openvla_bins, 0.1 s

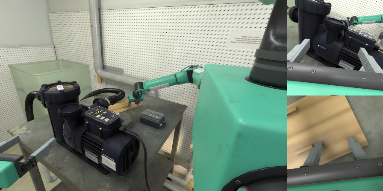R -81 71 1140, -26 58 78, 91 -12 39, 59. L -314 132 404, 14 -31 94, 99 1 -15, 110. Base. Camera 534, 5 -92 -39

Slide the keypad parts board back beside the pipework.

128 128 128 128 128 128 140 128 128 128 128 128 128 255 128 128 128
